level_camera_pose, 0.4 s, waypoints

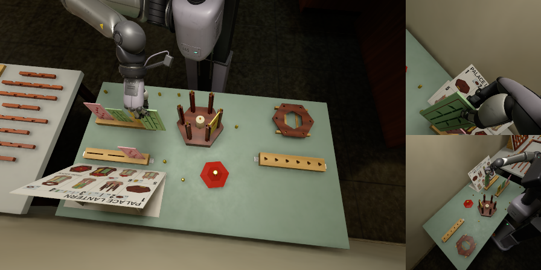R -167 492 261, 0 100 -1, -15 -1 -99, 0, tips 12 31 105, 20 42 106, 5 43 105, -8 36 47. Base. Camera 865, 1 93 36, 100 -1 0
R458623315500600499485499401000t500500500i500500500m500500500r500500500 B500500500

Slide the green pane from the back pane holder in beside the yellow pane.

R487618322501600498484498401000t501512496i498493498m500496498r500499501
